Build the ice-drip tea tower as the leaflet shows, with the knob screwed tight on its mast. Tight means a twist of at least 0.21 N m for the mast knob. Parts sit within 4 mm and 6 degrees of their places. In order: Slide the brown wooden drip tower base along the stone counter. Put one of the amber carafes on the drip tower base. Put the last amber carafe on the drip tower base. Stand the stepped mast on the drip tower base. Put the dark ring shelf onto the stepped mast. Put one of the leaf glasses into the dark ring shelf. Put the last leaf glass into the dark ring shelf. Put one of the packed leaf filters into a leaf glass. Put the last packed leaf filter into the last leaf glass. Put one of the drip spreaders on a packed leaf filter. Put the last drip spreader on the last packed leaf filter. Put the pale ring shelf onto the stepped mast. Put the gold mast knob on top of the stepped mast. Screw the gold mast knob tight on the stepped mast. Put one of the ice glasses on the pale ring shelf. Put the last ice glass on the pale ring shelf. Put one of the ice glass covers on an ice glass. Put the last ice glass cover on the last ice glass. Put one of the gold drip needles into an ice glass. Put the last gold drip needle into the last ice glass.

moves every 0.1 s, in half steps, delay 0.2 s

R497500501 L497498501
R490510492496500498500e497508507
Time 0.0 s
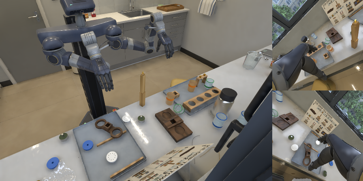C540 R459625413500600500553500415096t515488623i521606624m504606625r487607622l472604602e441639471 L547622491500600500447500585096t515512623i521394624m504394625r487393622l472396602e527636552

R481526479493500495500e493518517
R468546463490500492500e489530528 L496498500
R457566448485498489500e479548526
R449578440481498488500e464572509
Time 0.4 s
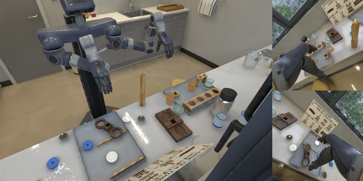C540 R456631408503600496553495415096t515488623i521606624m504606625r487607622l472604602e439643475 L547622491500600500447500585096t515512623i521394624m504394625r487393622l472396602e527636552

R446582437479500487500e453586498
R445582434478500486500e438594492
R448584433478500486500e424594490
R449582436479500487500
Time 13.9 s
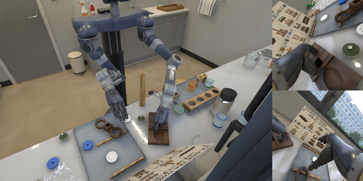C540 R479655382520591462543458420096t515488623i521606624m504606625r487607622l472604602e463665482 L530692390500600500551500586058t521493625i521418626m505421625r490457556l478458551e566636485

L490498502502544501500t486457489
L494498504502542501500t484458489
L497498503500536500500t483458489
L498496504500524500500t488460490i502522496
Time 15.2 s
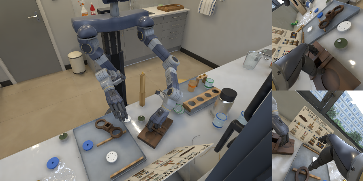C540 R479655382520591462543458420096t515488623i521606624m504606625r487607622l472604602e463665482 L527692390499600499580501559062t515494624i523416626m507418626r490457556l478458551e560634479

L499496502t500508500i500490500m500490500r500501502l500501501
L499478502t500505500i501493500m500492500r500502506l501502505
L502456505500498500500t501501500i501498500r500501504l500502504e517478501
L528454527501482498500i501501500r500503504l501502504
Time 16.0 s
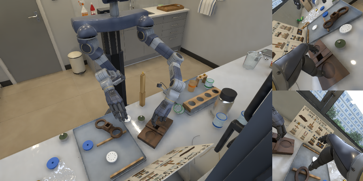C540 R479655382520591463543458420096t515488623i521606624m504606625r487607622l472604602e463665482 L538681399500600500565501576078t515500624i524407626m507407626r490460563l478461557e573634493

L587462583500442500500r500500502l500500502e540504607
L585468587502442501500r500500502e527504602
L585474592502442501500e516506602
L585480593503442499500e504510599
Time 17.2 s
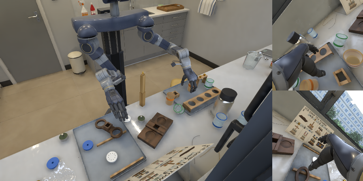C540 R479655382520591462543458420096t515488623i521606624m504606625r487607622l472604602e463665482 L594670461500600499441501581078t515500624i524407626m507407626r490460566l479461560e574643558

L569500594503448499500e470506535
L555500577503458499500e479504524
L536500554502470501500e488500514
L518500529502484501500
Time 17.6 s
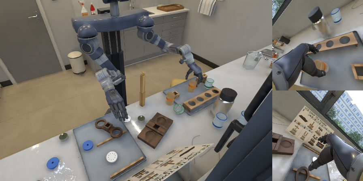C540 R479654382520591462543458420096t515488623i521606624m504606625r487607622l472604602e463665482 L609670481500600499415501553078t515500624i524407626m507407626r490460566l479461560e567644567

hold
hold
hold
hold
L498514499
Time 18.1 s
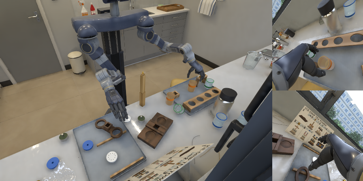C540 R479655382520591462543458420096t515488623i521606624m504606625r487607622l472604602e463665482 L612670484500600500411500546078t515500624i524407626m507407626r490460566l479461560e566644568

L498532499t500496500i500503500m500504500
L497538501t500488500i500510500m500511500
L496536500i500510500m500512500
L497534501t500489500i500510500m500512500
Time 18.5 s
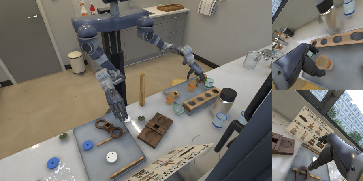C540 R479655382520591462543458420096t515488623i521606624m504606625r487607622l472604602e463665482 L612676484499600500411500546068t515495625i524411626m507412626r490460566l479461560e564647568

L497530501t500497500i500509500m500506500
L497516501t500503500i500504500m500501500
L497506501t499500500i500500499m500502499
Lt500490499i500503499m499506498r500500499l500500499
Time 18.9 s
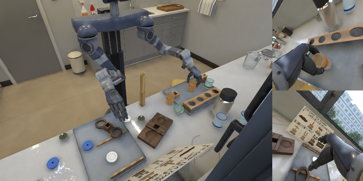C540 R479655382520591462543458420096t515488623i521606624m504606625r487607622l472604602e463665482 L612682484500600500411500547054t515490625i524421626m507421626r490460566l479461560e561650568

Lt501482498i499508499m499509498r500500497l501500497
Lt501477497i499510499m500511498
L497498501t501479497i499510499m500511497r500500497l501499497
L497496501t501477496i499511498m500513497r500500497
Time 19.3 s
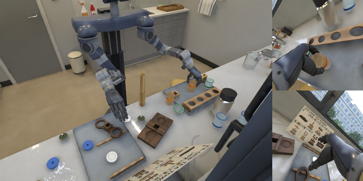C540 R479655382520591462543458420096t515488623i521606624m504606625r487607622l472604602e463665482 L612683484500600500411500546050t515488624i524422625m506422625r490460564l479461557e560650568

L497480501r500500497l500500498e514488502
L495458496501502498500r500500497l500500498e524480499
L477446467501512498500e537476483
L457440437500524500500r500499497l500499498e551472465
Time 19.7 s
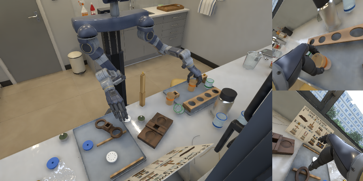C540 R479655382520591462543458420096t515488623i521606624m504606625r487607622l472604602e463665482 L612679484500600500412500547050t515488624i524423625m506422625r490460560l479460554e563648568

L444432416500532500500e564466451
L439428406500534500500e568460435
L433434401500536500500r500499499l500499499e564458425
L426442400499538502500e556460417
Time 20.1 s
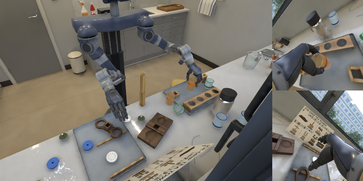C540 R479655382520591462543458420096t515488623i521606624m504606625r487607622l472604602e463665482 L601665467500600500424500565050t515488624i524423625m506422625r490459557l479459552e576641558

L422454401499538502500e544466410
L418466399500538500500r499499499l500500499e533470405
L413482397498538499500e521476403
L410492398497536501500e510482402
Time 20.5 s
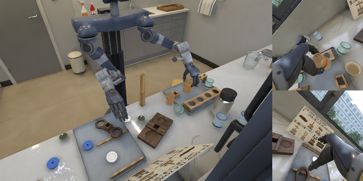C540 R479654382520591462543458420096t515488623i521606624m504606625r487607622l472604602e463665482 L584655445500600501446499584050t515488624i524423625m506422625r490458557l478458551e586633538

L407504401499536502500e501488403
L407516405500538500500e491494407
L405532411498538499500e481504416
L406546418498538499500e473510424
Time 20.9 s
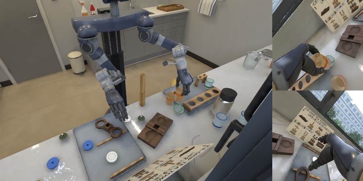C540 R479655382520591462543458420096t515488623i521606624m504606625r487607622l472604602e463665482 L564656423499600501472498596050t515488624i524423625m506422625r490458556l478459551e586629516

L411560428498536499500e468518435
L417566440497534501500e466522445
L434558455497526501500e471520460
L456542471498518499500
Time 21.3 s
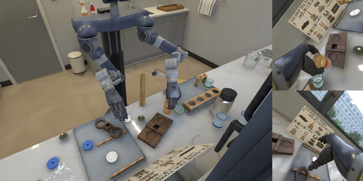C540 R479655382520591462543458420096t515488623i521606624m504606625r487607622l472604602e463665482 L544668406500600501499499600050t515488624i524423625m506423625r490458556l478459551e579632501

L479522487
L494506500499502502500
hold
hold
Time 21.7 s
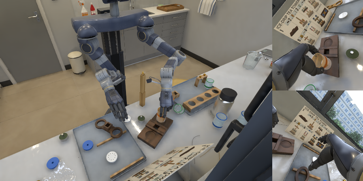C540 R479655382520591462542458420096t515488623i521606624m504606625r487607622l472604602e463665482 L538674402500600501508499600050t515488624i524423625m506422625r490458556l478459551e576634497

hold
hold
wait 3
L503510499499500497500
L504520495
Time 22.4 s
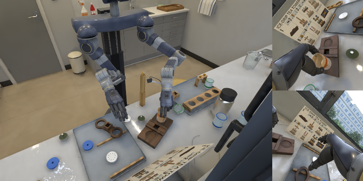C540 R479655382520591462543458420096t515488623i521606624m504606625r487607622l472604602e463665482 L538674402499600501508499600050t515488624i524423625m506422625r490458556l478459551e576634497

L501524498
L500520500
L499510502
L499502502501500498500
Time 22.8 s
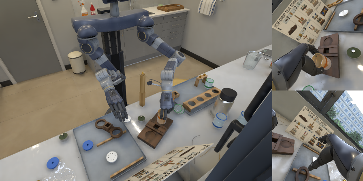C540 R479655382520591462543458420096t515488623i521606624m504606625r487607622l472604602e463665482 L539679401500600500508500600050t515488624i524423625m506423625r490458556l478459551e575636498

hold
hold
Lt500488499i499505500m500506499
Lt500499500i500500501m500501500
Lt500501500i500499500m500499500
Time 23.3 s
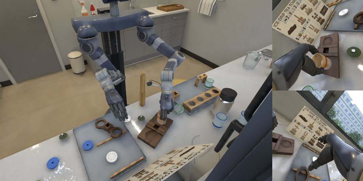C540 R479655382520591462543458420096t515488623i521606624m504606625r487607622l472604602e463665482 L539679401501600500508500600052t515490624i524422626m506422625r490458556l478459551e575636498

Lt500502500i500497500m500497500
Lt500503500i500496500m500496500
L499492502t500507500i500491500m500491500r500501502l500501501
L499458502t500507500i500490500m500490500r501503503l501503503
L504430506498496499500t500504500r500501506l501502505e515468495
L531448530490486498500t500501500r500500504e525488534
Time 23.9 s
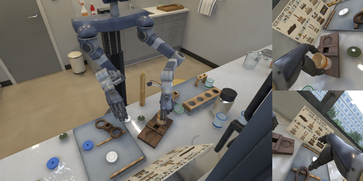C540 R479655382520591462543458420096t515488623i521606624m504606625r487607622l472604602e463665482 L539678402501600501508499600065t515495624i524415626m506414625r490459557l478459552e576635497

L564482555483474495500r500500503e525526582
L588504575476466495500r500500502l500500502e514550612
L596506581473460493500t500499500r500500502e499556627
L597506584473458493500r500500502l500500502e478560627
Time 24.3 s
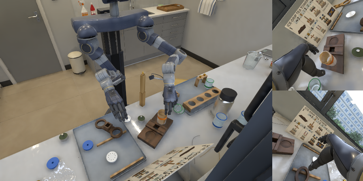C540 R479655382520591463543458420096t515488623i521606624m504606625r487607622l472604602e463665482 L549669409504600491494509599072t515497624i524410625m506410625r490460562l478461556e580638513

L596508583475460492500r500500502e458562621
L593510578475460492500r500500502l501500502e442560610
L587508573475462492500e431554593
L567506558481472494500
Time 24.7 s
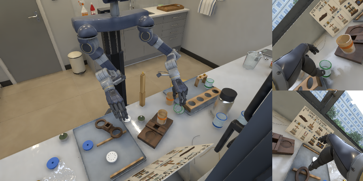C540 R479655382520591462543458420096t515488623i521606624m504606625r487607622l472604602e463665482 L572671426514595473465530589072t515497624i524410625m506410625r490460565l478461558e572652540

L545504538488480497500
L523502518494488498500
L506502507
hold
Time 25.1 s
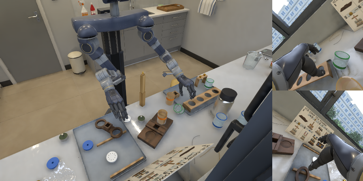C540 R479654382520591462543458420096t515488623i521606624m504606625r487607622l472604602e463665482 L586672436523591465450542575072t515497624i524410625m506410625r490460566l479461560e562658551

hold
B499500501
B493501511
B482503528
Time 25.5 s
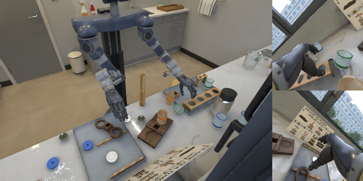C540 R479655382520591462543458420096t515488623i521606624m504606625r487607622l472604602e463665482 L586672437524591465449542575072t515497624i524410625m506410625r490460566l479461560e562658551

B471504544
B464504554
B462505557
B466504552
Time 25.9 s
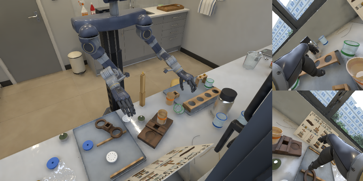C540 R492654396524591465552458426096t515488623i521606624m504606625r487607622l472604602e464665493 L592672463528591468441542568072t515497624i524410625m506410625r490460566l479461560e553658574

B474503539
B486502521
hold
hold
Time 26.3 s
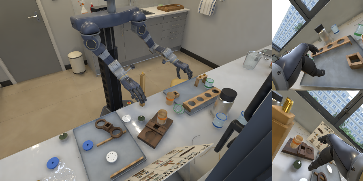C540 R503654412528590468560457433096t515488623i521606624m504606625r487607622l472604602e464665505 L594672491532590471433543561072t515497624i524410625m506410625r490460566l479461560e543658595

hold
hold
L495494507
hold
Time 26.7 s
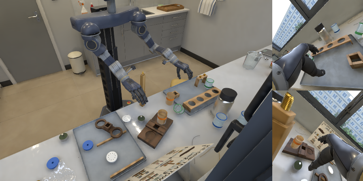C540 R504655411528591468560458432096t515488623i521606624m504606625r487607622l472604602e464665504 L595672489531591472433542561072t515497624i524410625m506410625r490460566l479461560e543658594

hold
hold
hold
hold
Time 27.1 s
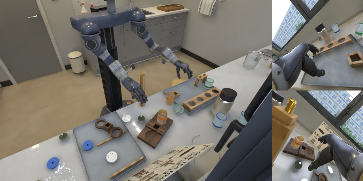C540 R504655411528591468560458432096t515488623i521606624m504606625r487607622l472604602e464665505 L594672490531591472433542561072t515497624i524410625m506410625r490460566l479461560e543658594

hold
Ri501500500r500489501l500498501
Ri502500500m501500500r500458494l502476507
Ri502500500m502500500r502437467l506446496
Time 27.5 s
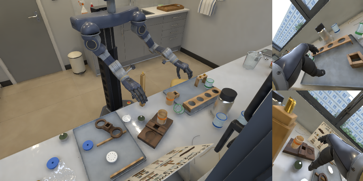C540 R504654411528591468560458432096t515488623i521606624m504606625r488604622l472604603e464665505 L594672490531591471433542561072t515497624i524410625m506410625r490460566l479461560e543658595

Rm502500500r503452448l507440467
Rl504464455
Rl501491467
Rl500501488
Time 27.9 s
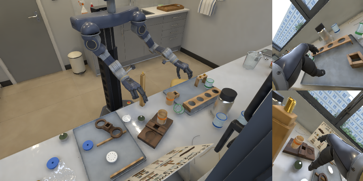C540 R504655411528591468560458432096t515488623i523606624m506606625r490540574l479537575e464665505 L594672490531591472433542561072t515497624i524410625m506410625r490460566l479461560e543658594

Rt500501500i500498501m500499500r500500495l501501494
R514490504502500501500t500509501i500492501m500491500
R537478509505498504500t500511501m500488500
R567462517508498508500t500507501i501495500m500490500
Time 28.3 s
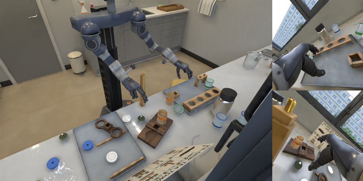C540 R505654412528591469561458432096t515491624i523602625m506603625r490540567l479539560e465664504 L594672490531591472433542561072t515497624i524410625m506410625r490460566l479461560e543658594

R592446523511496511500t500504500i501496500
R609444530512496514500t500504500i500498500e582422499
R616456539514496514500t500511501i499495501m500496500r500501498l500501498e569424507
R612488555514496514500t500501500i500498500m501500500r500501500l500501500e542446513
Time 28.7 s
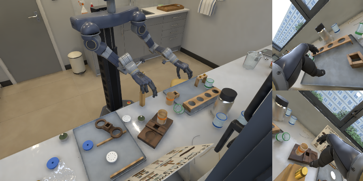C540 R524644416521595477565469431079t515500624i524595625m506594625r490540566l479539559e481651503 L595672490531591472433542561072t515497624i524410625m506410625r490460566l479461560e543658594

R601524565515494515500t500497500m500501500l500500501e519470521
R585556572514494512500r500500501e503490525
R568576576514496512500
R558588574512496512500
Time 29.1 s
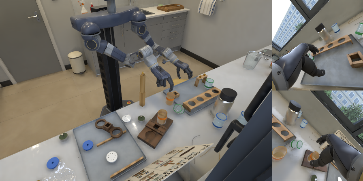C540 R547648430511599489571485431077t515501625i524593626m506593625r490541566l479539560e487643508 L595672490531591472433542561072t515497624i524410625m506410625r490460566l479461560e543658594

R553588572511496511500
R545574560510496508500
R532554543508498506500
R517530527505498504500
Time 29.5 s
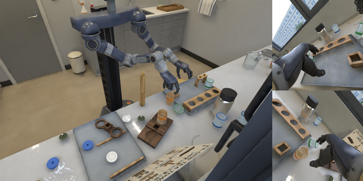C540 R559667445502600498573497432078t515500625i524593626m506593625r490540566l479539560e484645511 L595672490531591471433542561072t515497624i524410625m506410625r490460566l479461560e543658594

R504510510
R497500501
hold
hold
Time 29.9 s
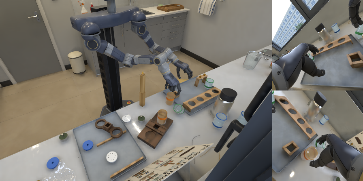C540 R562671449500600500574500433078t515500625i524593626m506593625r490540566l479539560e484646512 L595672490531591472433542561072t515497624i524410625m506410625r490460566l479461560e543658594

R496508498
R496526498m500499500
R496536500t500508500i500491500m500491500
R496538500t500511500i500489500m500488500e492510503
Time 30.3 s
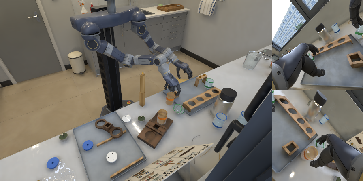C540 R561674449500600500574500433078t515500625i524593626m506593625r490540566l479539560e483647511 L595672490531591471433542561072t515497624i524410625m506410625r490460566l479461560e543658594

R497536501t500510500i500489500m500488500
R497534501t500510500i500490500
R497524501t500508500i500495500m500495500
Rt500502500i500499500m500498500
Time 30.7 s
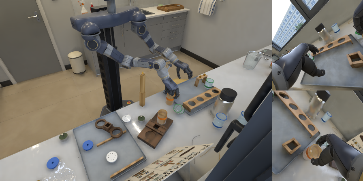C540 R561682449500600500574500433054t515511625i524580626m506580625r490540566l479539560e481649512 L595672490531591471433542561072t515497624i524410625m506410625r490460566l479461560e543658594

R496504500t501510499i499495499m500494499r500500497l500500498
Rt501518497i499491498m500491497
Rt501520497i499490499m500490498r500500497l501500497
Rt502522496i499488498m500488497r500500497
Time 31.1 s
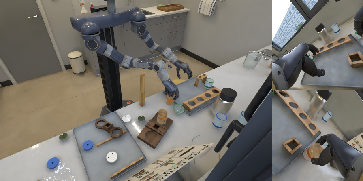C540 R561683449500600500574500433051t515513624i524579625m506579625r490540564l479539558e481650512 L595672490531591471433542561072t515497624i524410625m506410625r490460566l479461560e543658594

Rl501501497
R496490500i498488499r500500497
R496472500m500488498r500500497l500500498
R487442490l500500498
R466420477r499501497l500500498
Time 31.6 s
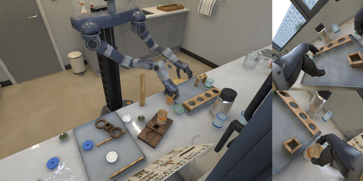C540 R561682449500600500574500433051t516513624i524579625m506578625r491540560l479540555e481649512 L595672490531591472433542561072t515497624i524410625m506410625r490460566l479461560e543659594

R448404463
R438394455500498500500t500522496l500501498e530466486
R434396445502496501500e536458476
R429406432r500501499l500501499e537456459
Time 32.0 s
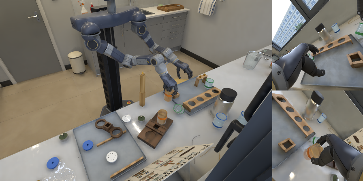C540 R553664443500600500574500433051t516513624i524578626m506578625r490541557l479540552e486644510 L595672490531591471433542561072t515497624i524410625m506410625r490460566l479461560e543658594

R427424414500498500500e533460442
R426446400500496500500e527464429
R426468391r500502499e521466418
R430486387500498500500e511472411
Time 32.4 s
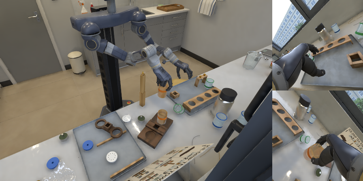C540 R538646427500600500576500435051t515512624i524578626m506578625r490542556l478541551e492636498 L595672490531591471433542561072t515497624i524410625m506410625r490460566l479461560e543658594

R432496383500498500500e500476405
R432498381500498500500e493474402
R432500383e485472401
R433504384498498499500e474474401
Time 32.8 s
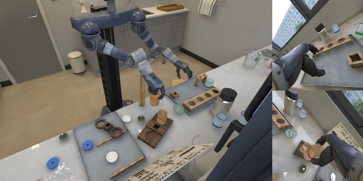C540 R523643401500600501577501436051t515512624i524578626m506578625r490543556l478541551e493630478 L595672490531591471433542561072t515497624i524410625m506410625r490460566l479461560e543659595

R450530395498496499500e468484415
R475568414e467502439
R506596448498498499500
R534608490498498499500
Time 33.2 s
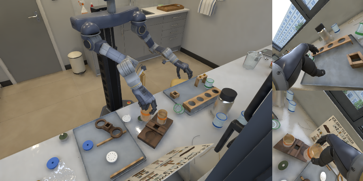C540 R511648377500600501578501438051t515512624i524578626m506578625r490543556l478541551e486626460 L594672490532591472433542561072t515497624i524410625m506410625r490460566l479461560e543658595

R543596516498498499500
R537572520498498499500
R522542514
hold
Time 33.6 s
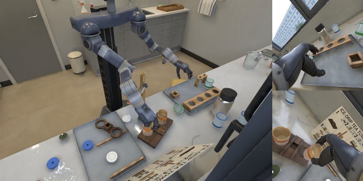C540 R516668374500600501579501439051t515512624i524578626m506578625r490543556l478541551e484633461 L594672489531591472433542561072t515497624i524410625m506410625r490460566l479461560e543658595

hold
hold
hold
hold
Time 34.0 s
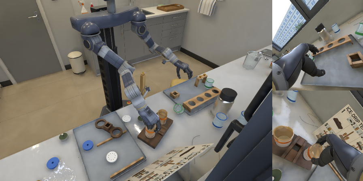C540 R519673375500600500580500440051t515512624i524578626m506578625r490543556l478541551e483635463 L594672490531591472433542561072t515497624i524410625m506410625r490460566l479461560e543658595

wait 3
R499512502499500497500
R499522502
R498524504t502522497m500488497
R497520501e499502502
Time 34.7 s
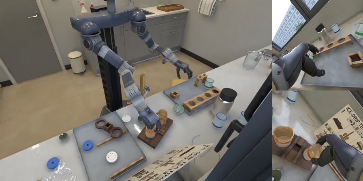C540 R520675375501600500580499440051t515512624i524578626m506578625r490543556l478541551e483637463 L594672490531591472433542561072t515497624i524410625m506410625r490460566l479461560e543658595

R497512501
hold
hold
Rt501518498i499492499m500492498 L480484485504508495500t500495500i500504500m500504500
